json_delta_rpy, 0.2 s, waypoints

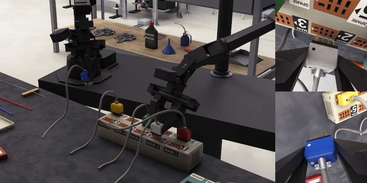R 372 -232 168, 30 22 -93, 20 94 29, 33. L 448 47 99, 67 -17 -73, 19 98 -5, 33. Camera 1427 526 678, -80 -44 -40, -48 88 -1

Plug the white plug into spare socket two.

{"right": {"position": {"x": -0.1, "y": 0.2, "z": 0.1}, "rotation": {"roll": -0.3, "pitch": -0.2, "yaw": 0.2}, "grip": 0.35}, "left": {"position": {"x": -1.7, "y": -3.7, "z": 0.7}, "rotation": {"roll": 1.4, "pitch": -0.3, "yaw": -0.5}, "grip": 0.43}}
